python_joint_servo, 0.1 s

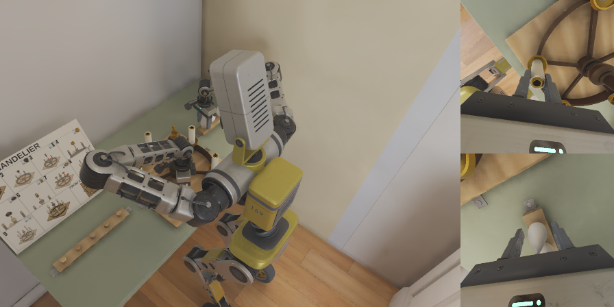R joints 104 52 -122 95 -83 69 -41, 466 -290 54, 0 0 -100, 99 -17 0, 56. L joints 118 32 -110 141 -77 69 150, 241 95 137, 0 0 -100, 73 -69 0, 27. Torso joints 331. Base. Camera -284 627 1147, 36 -57 -74, -79 -61 8
right.servo_j([1.824, 0.900, -2.133, 1.659, -1.443, 1.200, -0.707])
right.gripper.move(0.056)
left.servo_j([2.068, 0.550, -1.920, 2.469, -1.352, 1.204, 2.617])
left.gripper.move(0.027)
torso.move(0.331)
base.move(0.000, 0.000, 0.000)

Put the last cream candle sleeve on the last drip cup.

right.servo_j([1.821, 0.901, -2.129, 1.653, -1.434, 1.201, -0.718])
right.gripper.move(0.016)
left.servo_j([2.068, 0.550, -1.919, 2.468, -1.350, 1.205, 2.616])
left.gripper.move(0.000)
